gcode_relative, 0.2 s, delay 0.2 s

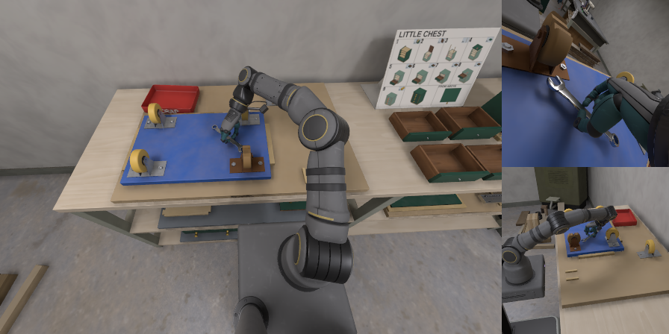R 462 207 65, -8 8 -99, -69 71 11, 4, tips 15 27 90, 15 48 92, 5 37 54. Base. Camera 10 155 591, 53 -3 -84, -5 -100 0

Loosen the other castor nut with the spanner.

G91 G1 X-4.2 Y-4.2 Z0.8 A0.1 B0.0 C-8.1 S0.0
